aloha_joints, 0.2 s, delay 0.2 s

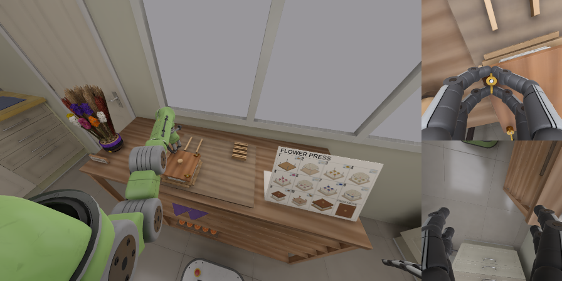R joints 67 -26 95 47 115 154 36, 237 -552 153, 0 0 -100, 98 22 0, 126, tips 18 -74 147, 18 74 147, -18 74 147, -18 -74 147. L joints 19 36 52 2 36 -110 87, 624 389 98, 0 0 -100, -33 -94 0, 0, tips 18 5 145, 18 -8 146, -18 -6 145, -18 7 145. Torso joints 761. Base. Camera 113 20 752, 69 18 -70, 25 -97 0
[0.340, 0.637, 0.906, 0.040, 0.622, -1.928, 1.518, 0.00, 0.018, 0.005, 0.145, 0.018, -0.008, 0.146, -0.018, -0.006, 0.145, -0.018, 0.007, 0.145, 1.162, -0.461, 1.654, 0.816, 2.005, 2.687, 0.620, 1.00, 0.018, -0.074, 0.147, 0.018, 0.074, 0.147, -0.018, 0.074, 0.147, -0.018, -0.074, 0.147, 0.761, 0.000, 0.000, 0.000]

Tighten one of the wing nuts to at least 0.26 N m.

[0.343, 0.625, 0.854, 0.146, 0.661, -1.995, 0.823, 0.00, 0.018, -0.026, 0.123, 0.018, 0.035, 0.111, -0.018, 0.036, 0.111, -0.018, -0.035, 0.111, 1.162, -0.461, 1.653, 0.817, 2.006, 2.687, 0.621, 1.00, 0.018, -0.074, 0.147, 0.018, 0.074, 0.147, -0.018, 0.074, 0.147, -0.018, -0.074, 0.147, 0.761, 0.000, 0.000, 0.000]
